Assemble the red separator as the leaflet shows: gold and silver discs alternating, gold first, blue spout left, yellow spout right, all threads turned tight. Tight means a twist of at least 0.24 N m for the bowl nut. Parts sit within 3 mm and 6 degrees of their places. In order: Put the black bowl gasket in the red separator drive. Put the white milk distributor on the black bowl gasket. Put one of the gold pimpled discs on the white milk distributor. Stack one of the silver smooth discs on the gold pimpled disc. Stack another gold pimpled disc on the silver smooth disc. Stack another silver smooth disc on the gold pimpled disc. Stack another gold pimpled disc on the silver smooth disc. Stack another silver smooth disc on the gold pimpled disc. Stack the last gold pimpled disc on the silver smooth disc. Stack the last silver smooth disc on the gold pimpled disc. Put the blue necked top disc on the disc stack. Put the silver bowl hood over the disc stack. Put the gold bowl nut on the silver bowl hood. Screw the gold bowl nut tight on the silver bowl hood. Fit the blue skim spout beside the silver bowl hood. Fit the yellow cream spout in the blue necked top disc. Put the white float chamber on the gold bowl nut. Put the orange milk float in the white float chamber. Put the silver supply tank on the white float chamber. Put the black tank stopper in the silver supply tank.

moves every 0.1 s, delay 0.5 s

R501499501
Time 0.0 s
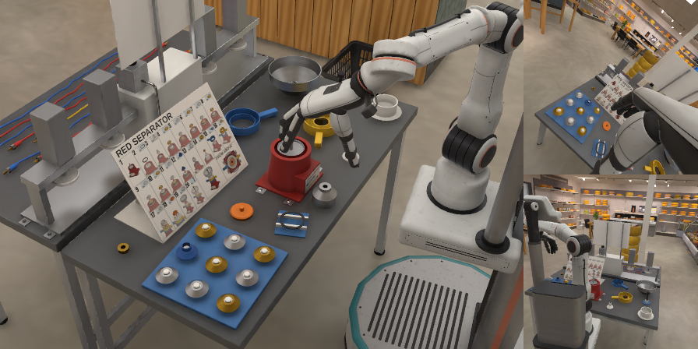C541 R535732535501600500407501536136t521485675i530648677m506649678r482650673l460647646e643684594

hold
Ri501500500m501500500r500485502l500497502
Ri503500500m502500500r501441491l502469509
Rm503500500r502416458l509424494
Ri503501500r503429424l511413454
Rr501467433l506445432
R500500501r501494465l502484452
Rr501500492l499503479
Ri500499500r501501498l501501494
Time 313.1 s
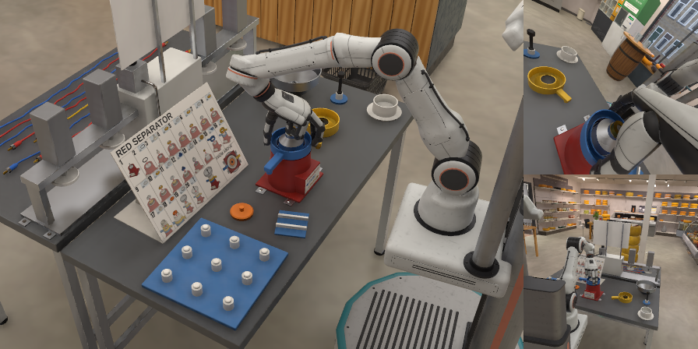C541 R523795630500600500600500504118t520495677i534634678m509634678r486561579l469559573e582700589

Rt500501500i500501500m500501500
Rt500499500
Rt500499500i500502500m500502500
Rt500498500i500502500m500502500
Rt500497500i500504500m500504500
Rt501492499i500506501m500512500r500500505l501497504
Ri499505501r500498505l500498504
Ri500505499r499500508l501497508
Ri500505499r500499506l500499505
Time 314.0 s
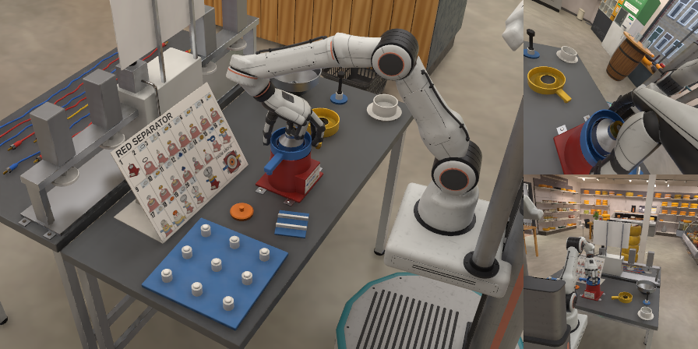C541 R523795630500600500600500504122t520493677i534636678m509636678r486560579l469559573e582700589

Rm500501500r500500505l501500503
Rr500500503l501500502
Ri500502499r500500503l501500502
Ri500501500l500500502
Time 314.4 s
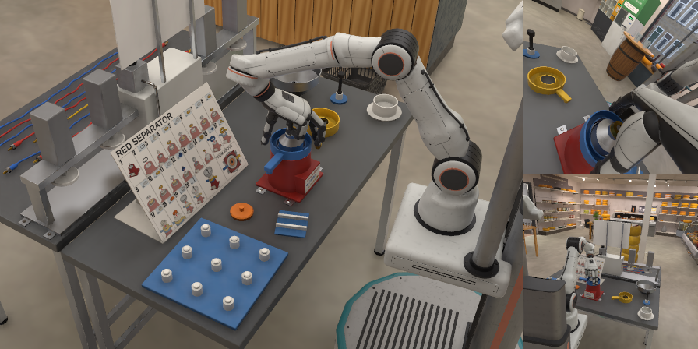C541 R523795630500600500600500504136t520486676i534643679m509647678r486559583l469557576e582700590

Rr500499502l500500502
Rr500499502
hold
Rr500499501l501499501
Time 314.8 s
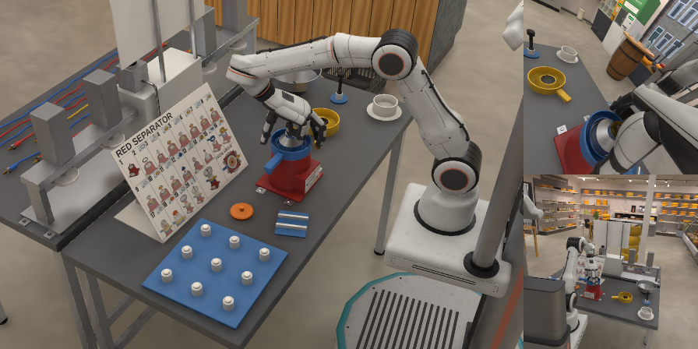C541 R523795630500600500600500504136t521485675i534648677m509649678r486559590l469556581e582700589

hold
hold
hold
hold
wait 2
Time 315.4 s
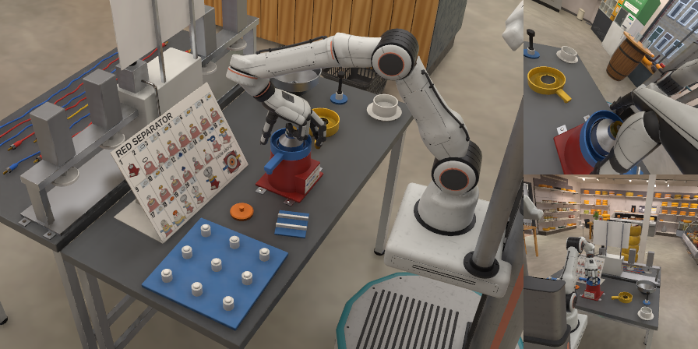C541 R523795630500600500600500504136t521485675i534649677m509649678r486557594l470555585e582700589

hold
hold
R501489500
R500474500
R500466500
R501468500
R501479500
R501492500500501500500
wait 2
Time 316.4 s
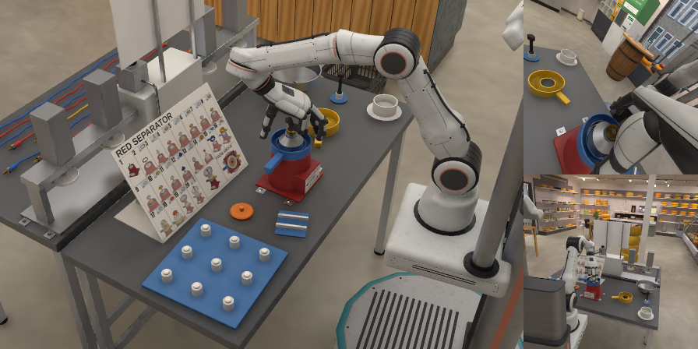C541 R523788630500600500600500504136t521485675i534649677m509649678r486557594l470555585e583699589

hold
hold
hold
R507498515500498500500
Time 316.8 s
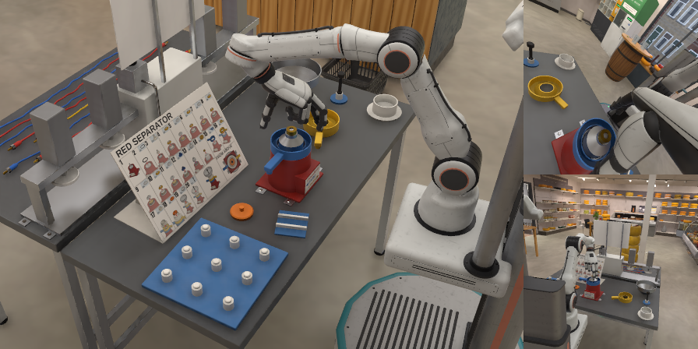C541 R523781630500600500600500503136t521485675i534649677m509649678r486557594l470555585e585698588

R513499530500496500500
R518504540500495500500
R519510544500494500500
R520514547500493500500
R520517547501493500500
R520518546501494500500
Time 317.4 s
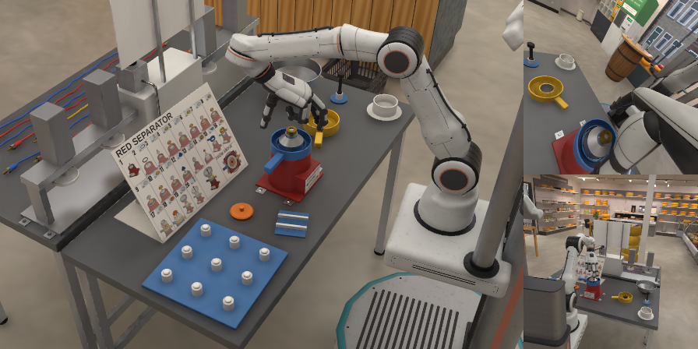C541 R524781632500600500600500505136t521485675i534649677m509649678r486557594l470555585e585698589

R520518545501494500500
R520518545501494500500
R520518544502494500500
R519519545502494500500
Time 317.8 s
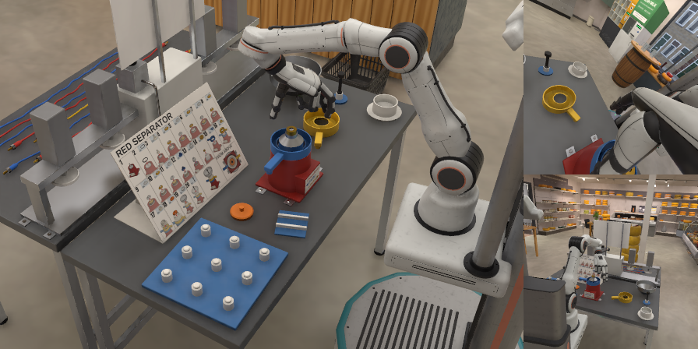C541 R532785651500600499599500514136t521485675i534649677m509649678r486557594l470555585e587698595

R519520544501494500500
R519523543501494500500
R518524540502494500500
R513523531502496500500
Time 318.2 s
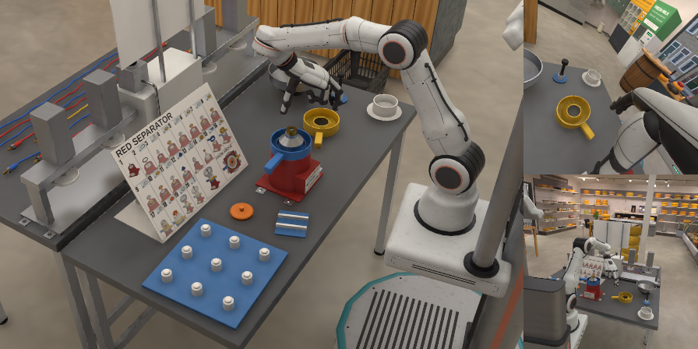C541 R540793671500600498597500523136t521485675i534649677m509649678r486557594l470555585e588700602

R509520521502497500500
R505511510
hold
R500498499
